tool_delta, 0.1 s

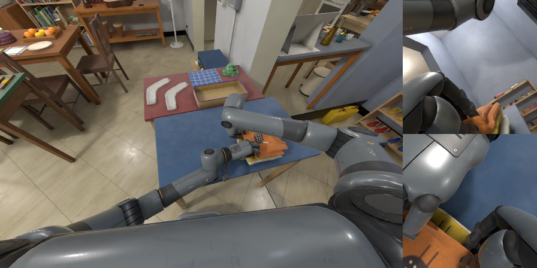R 214 566 398, 76 63 19, -61 78 -15, 1, tips 18 40 122, 25 58 125, 6 58 124, -13 52 121. L 249 564 285, 75 63 19, -59 77 -24, 3, tips 15 -38 123, 24 -56 125, 6 -58 125, -13 -52 122. Camera 649, 0 82 57, 100 0 0

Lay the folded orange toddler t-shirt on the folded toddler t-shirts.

R500505499503500500499t500513495i499488495m500494497r500500500 L500504500503501501497t504482493i499511496m500507497r500502499
